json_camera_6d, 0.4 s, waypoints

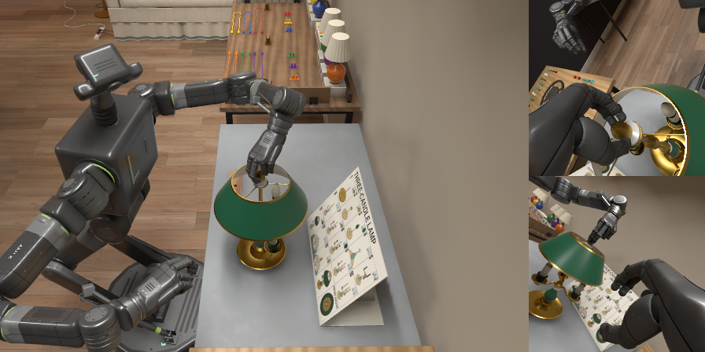R -190 244 992, 43 22 87, 51 -86 -3, 49, tips 15 15 124, 24 79 125, 6 78 125, -10 40 66, -22 39 60. L -11 -7 1211, 0 72 69, 61 -55 57, 23, tips 16 -28 124, 25 -66 126, 6 -66 126, -10 -43 56, -22 -42 51. Base. Camera 1197, 0 -73 -69
{"right": {"position": [-0.190, 0.244, 0.992], "rotation": [-0.744, -0.457, 0.487, 0.509, -0.860, -0.031], "gripper": 0.049, "thumb": [0.015, 0.015, 0.124], "index": [0.024, 0.079, 0.125], "middle": [0.006, 0.078, 0.125], "ring": [-0.010, 0.040, 0.066], "little": [-0.022, 0.039, 0.060]}, "left": {"position": [-0.011, -0.007, 1.211], "rotation": [-0.791, -0.422, 0.442, 0.611, -0.546, 0.573], "gripper": 0.023, "thumb": [0.016, -0.028, 0.124], "index": [0.025, -0.066, 0.126], "middle": [0.006, -0.066, 0.126], "ring": [-0.010, -0.043, 0.056], "little": [-0.022, -0.042, 0.051]}, "base": [0.000, 0.000, 0.000]}

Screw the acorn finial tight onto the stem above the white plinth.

{"right": {"position": [-0.191, 0.243, 0.992], "rotation": [-0.738, -0.460, 0.493, 0.513, -0.858, -0.033], "gripper": 0.049, "thumb": [0.015, 0.015, 0.124], "index": [0.024, 0.078, 0.125], "middle": [0.006, 0.078, 0.125], "ring": [-0.010, 0.040, 0.066], "little": [-0.021, 0.039, 0.060]}, "left": {"position": [-0.011, -0.008, 1.210], "rotation": [-0.998, 0.049, -0.047, -0.068, -0.691, 0.720], "gripper": 0.027, "thumb": [0.016, -0.026, 0.124], "index": [0.025, -0.068, 0.126], "middle": [0.006, -0.068, 0.126], "ring": [-0.010, -0.043, 0.056], "little": [-0.022, -0.042, 0.051]}, "base": [0.000, 0.000, 0.000]}
